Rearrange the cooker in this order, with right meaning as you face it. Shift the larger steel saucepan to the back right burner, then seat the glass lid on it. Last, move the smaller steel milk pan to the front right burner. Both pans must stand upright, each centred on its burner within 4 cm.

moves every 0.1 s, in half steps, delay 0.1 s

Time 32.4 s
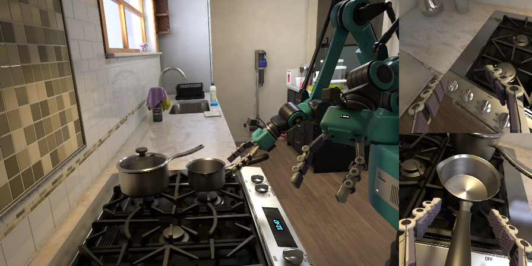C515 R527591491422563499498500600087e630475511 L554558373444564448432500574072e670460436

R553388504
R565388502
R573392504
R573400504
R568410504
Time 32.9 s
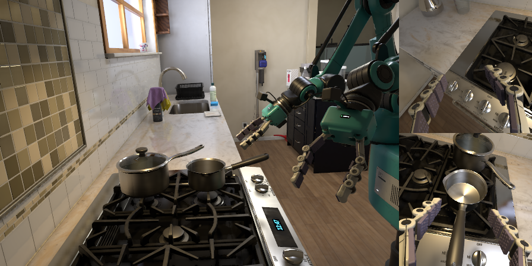C515 R537570491423563499498500600087e654463519 L554558373444564448432500574072e670460436

R551430503
R531458503
R514480502
hold
hold
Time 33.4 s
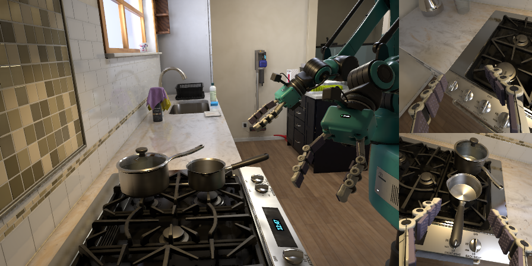C515 R546558492422563499498500600087e672460526 L554558373444564448432500574072e670460436

hold
hold
hold
hold
hold
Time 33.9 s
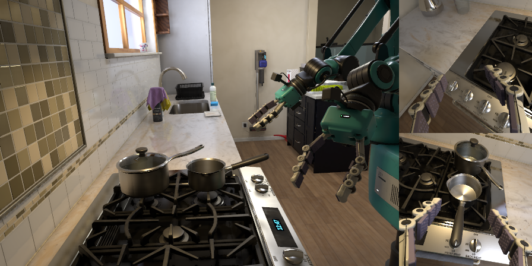C515 R546558491422563499498500600087e672460526 L554558373444564448432500574072e670460436

hold
hold
hold
hold
hold
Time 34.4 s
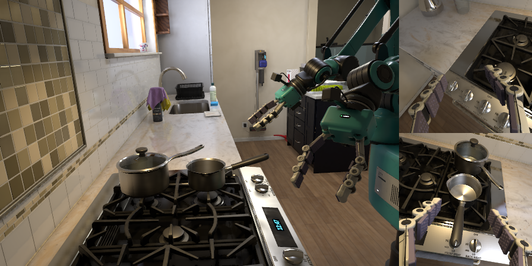C515 R546558491422563499498500600087e672460526 L554558373444564448432500574072e670460436

hold
hold
hold
hold
hold
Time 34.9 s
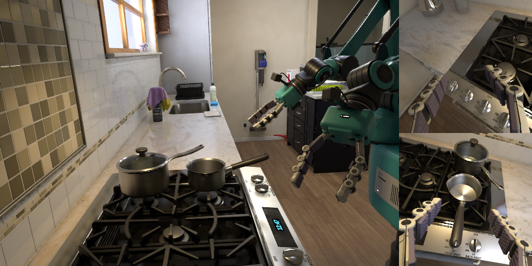C515 R546558491422563499498500600087e672460526 L554558373444564448432500574072e670460436

done
